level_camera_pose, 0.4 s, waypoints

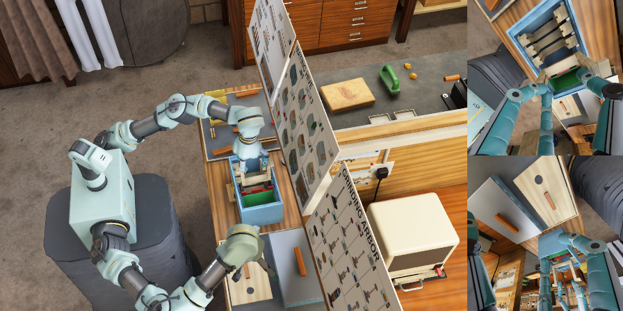R -31 1298 617, 8 93 36, -63 -23 74, 101, tips 0 -109 130, 29 16 146, -29 17 147. L -44 1292 920, -10 99 -2, 98 10 18, 36, tips 0 64 146, 7 -1 146, -7 -1 145. Base. Camera 1527, -5 80 60, 100 7 0
R492824404508593536437477574101t500500500i500500500m500500500 L489823480490599498598510518036t500500500i500500500m500500500 B500500500

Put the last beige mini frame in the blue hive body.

R492824404508593536437477574102 L489823480490599498598510518070t500525493i504483504m497484504
